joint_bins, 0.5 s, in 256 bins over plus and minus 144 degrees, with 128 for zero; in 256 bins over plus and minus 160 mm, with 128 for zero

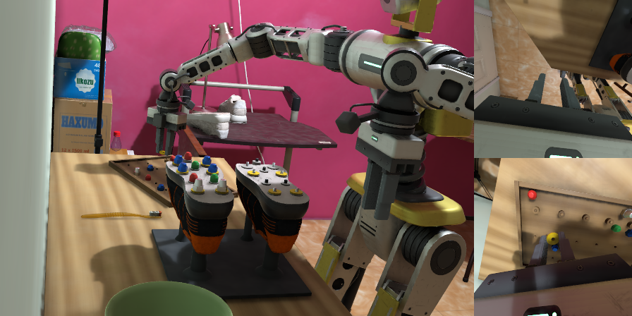R joints 82 78 -115 67 -77 59 -50, 369 -589 843, 1 0 -100, -59 81 0, 23. L joints 45 83 -34 123 -88 103 30, 330 359 1047, 0 0 -100, -14 -99 0, 30. Torso joints 460. Base. Camera 892 1043 1350, -41 -87 -28, -91 39 12

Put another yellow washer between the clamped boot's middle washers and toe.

135 134 134 155 115 139 124 48 128 128 128 128 128 128 128 71 128 128 128 128
